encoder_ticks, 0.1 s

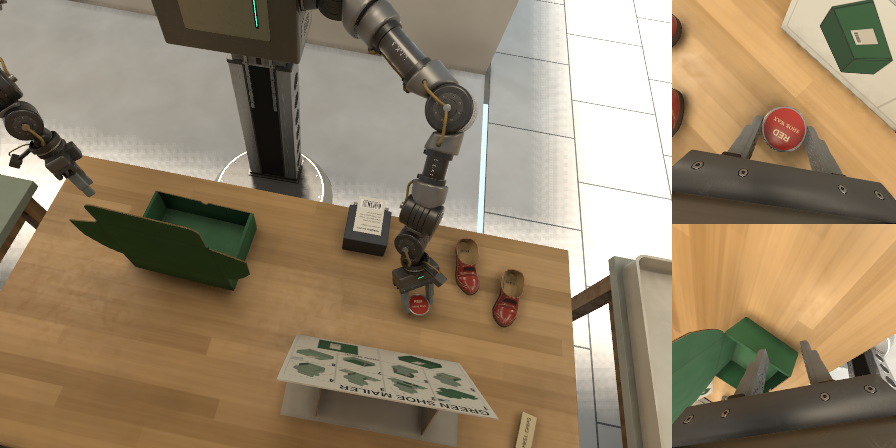R joints 88 59 -105 111 -51 -2 8, 495 -301 162, 17 36 -92, -71 -60 -37, 45. L joints 78 53 -124 70 -26 -19 -38, 603 585 29, 45 27 -85, 52 -85 0, 57. Torso joints 803. Base. Camera 1002 375 1144, -47 -3 -88, -16 99 5
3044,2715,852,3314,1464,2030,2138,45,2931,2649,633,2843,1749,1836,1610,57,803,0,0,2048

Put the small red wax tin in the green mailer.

3044,2716,852,3315,1465,2030,2138,45,2997,2690,644,2933,1685,1804,1611,47,803,0,0,2048
